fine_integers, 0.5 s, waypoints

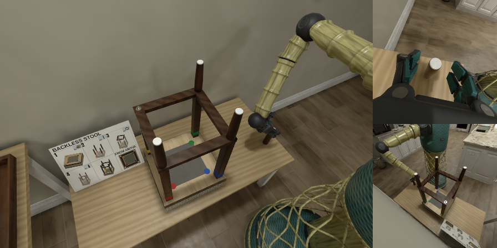R 214 -560 161, -64 -30 -70, -43 90 0, 73. Base. Camera 688 198 1181, 4 -59 -80, -100 -8 1
21389,-55979,16112,5195,-23055,2140,7276,0,0,0

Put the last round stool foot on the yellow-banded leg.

19716,-56789,11427,5198,-23102,2138,7277,17,1,1
